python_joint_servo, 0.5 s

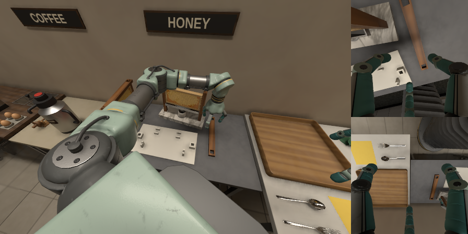R joints 114 43 -91 106 -111 123 113, 451 -206 397, 0 0 -100, 0 100 0, 142, tips 0 -82 147, 71 41 147, -71 41 147. L joints 83 35 -89 89 -129 104 -29, 549 194 170, 0 -1 -100, 64 -77 1, 90, tips 0 53 147, 46 -27 147, -46 -26 147. Torso joints 421. Base. Head 41 47. Camera 87 52 675, 51 45 -73, 66 -75 0
right.servo_j([1.988, 0.743, -1.597, 1.856, -1.945, 2.142, 1.967])
right.gripper.move(0.142)
right.move_thumb(0.000, -0.082, 0.147)
right.move_index(0.071, 0.041, 0.147)
right.move_middle(-0.071, 0.041, 0.147)
left.servo_j([1.449, 0.611, -1.553, 1.547, -2.244, 1.819, -0.506])
left.gripper.move(0.090)
left.move_thumb(0.000, 0.053, 0.147)
left.move_index(0.046, -0.027, 0.147)
left.move_middle(-0.046, -0.026, 0.147)
torso.move(0.421)
base.move(0.000, 0.000, 0.000)
head.move(0.722, 0.821)

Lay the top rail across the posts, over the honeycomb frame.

right.servo_j([1.987, 0.744, -1.595, 1.860, -1.945, 2.140, 1.970])
left.servo_j([1.294, 0.448, -1.580, 1.217, -2.254, 1.631, -0.754])
left.gripper.move(0.089)
torso.move(0.422)
